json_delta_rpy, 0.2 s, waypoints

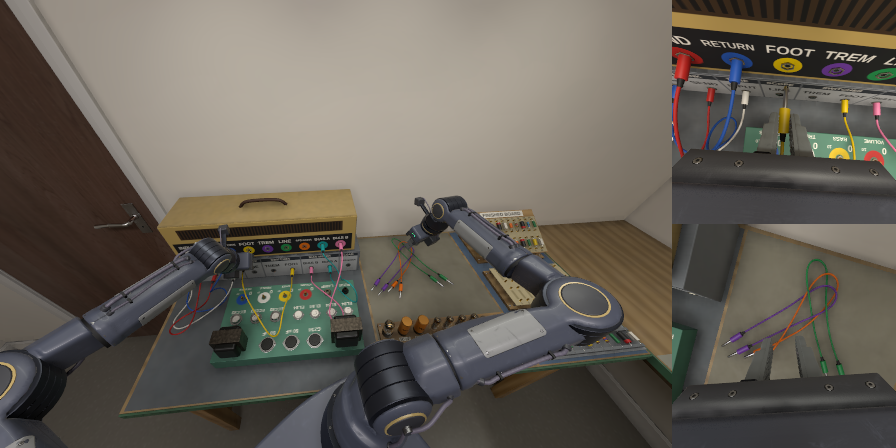R 289 -627 176, 34 -8 -94, -22 -97 0, 28. L 589 -123 170, 45 -31 -84, -57 -82 0, 13. Base. Head -40 41. Camera 37 -57 759, 58 -48 -66, -64 -77 0

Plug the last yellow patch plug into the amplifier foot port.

{"right": {"position": {"x": 0.1, "y": 0.1, "z": -0.1}}, "left": {"position": {"x": 3.9, "y": -4.2, "z": -0.3}, "rotation": {"roll": 0.0, "pitch": -0.2, "yaw": 0.0}, "grip": 0.00}, "base": {"forward": 0.2, "left": -0.1, "turn_left": 0.0}}
